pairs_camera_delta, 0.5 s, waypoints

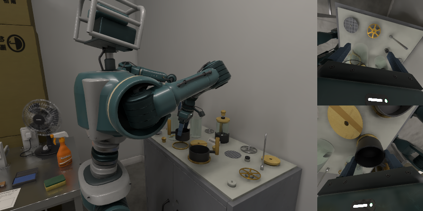R 132 139 1024, -17 93 32, -46 22 -86, 79. L 88 34 1224, 3 97 24, 88 -13 46, 107. Base. Camera 487, -2 -97 -23

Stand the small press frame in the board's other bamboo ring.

R: position x=-10 y=+31 z=+22 rotation rx=+0.3 ry=+0.1 rz=+0.0 grip=-10 | L: position x=+0 y=+0 z=+0 | base forward=+0 left=+0 turn_left=+0.0
